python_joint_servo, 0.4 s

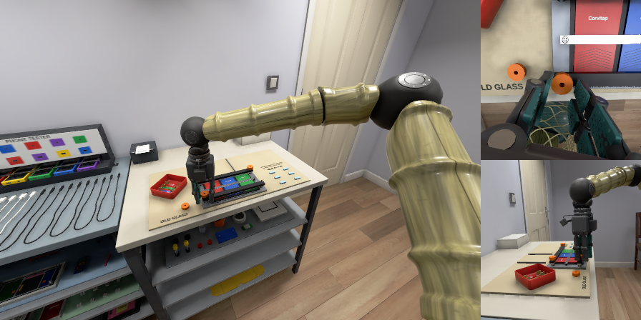R joints 121 20 73 108 -64 -76 -102, 617 95 65, 0 0 -100, 5 -100 0, 33. Torso joints 400. Camera 140 -5 474, 87 -4 -50, -5 -100 0
arm.servo_j([2.108, 0.343, 1.265, 1.883, -1.115, -1.332, -1.782])
arm.gripper.move(0.033)
torso.move(0.400)

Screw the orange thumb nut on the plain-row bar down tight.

arm.servo_j([2.078, 0.329, 1.267, 1.800, -1.125, -1.358, -1.839])
arm.gripper.move(0.032)
